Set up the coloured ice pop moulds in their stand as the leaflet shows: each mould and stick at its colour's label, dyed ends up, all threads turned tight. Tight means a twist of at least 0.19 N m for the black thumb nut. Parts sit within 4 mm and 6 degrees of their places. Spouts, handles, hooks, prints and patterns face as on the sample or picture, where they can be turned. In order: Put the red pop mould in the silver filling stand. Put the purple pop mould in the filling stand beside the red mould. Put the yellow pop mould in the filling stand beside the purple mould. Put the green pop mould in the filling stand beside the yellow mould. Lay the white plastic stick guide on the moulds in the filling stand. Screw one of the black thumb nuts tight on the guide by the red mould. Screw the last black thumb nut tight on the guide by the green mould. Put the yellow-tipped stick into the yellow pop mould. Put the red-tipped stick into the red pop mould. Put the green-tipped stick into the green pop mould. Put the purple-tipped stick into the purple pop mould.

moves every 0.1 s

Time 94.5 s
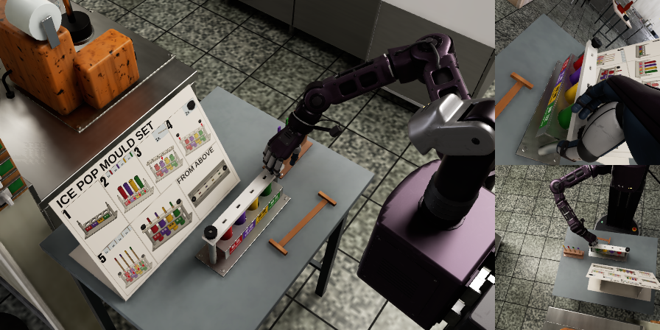C553 R524768451499600501423500436038t513514604i518564605m503564605r489566602l476567592e598695467

R494500525499495500500t501502500
R478501530500495499500t499500500
R474501528500496499500r500493499
R475501508500496500500i500497500r500498500
R479500485500496500500i499494499e478499498
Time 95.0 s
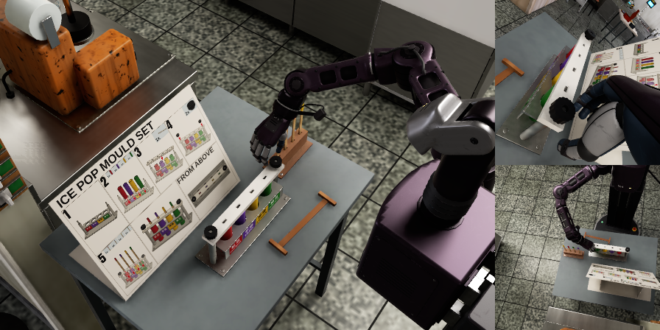C553 R515769460500600499429499430038t513515604i518566606m503564605r490564602l476567592e589699467

R497499468501495500500i500498500r500501500e496494500
R517499466501495500500e515492502
R534499481500495500500e530496502
R538499498500496500500t509509501e533499501
R517499516500496500500e513503500
